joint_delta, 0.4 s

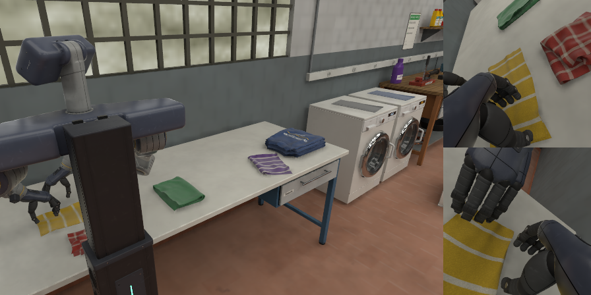R joints 10 50 -55 61 70 -69 -53, 528 44 873, 0 3 -100, 8 100 3, 55, tips 15 12 125, 21 82 125, 4 82 125, -13 83 122, -28 84 109. L joints 56 73 -111 97 102 -44 -54, 408 117 871, 0 -3 -100, -11 99 -3, 54, tips 15 -12 125, 21 -81 125, 4 -82 125, -12 -83 122, -28 -84 109. Torso joints 619. Base. Camera -818 187 1611, 72 -57 -40, -62 -79 0

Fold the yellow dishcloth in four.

R433508508430511534467501t500500500i500500500m500500500r500500500 L482471498466503487450501t500500500i500501500r500500500
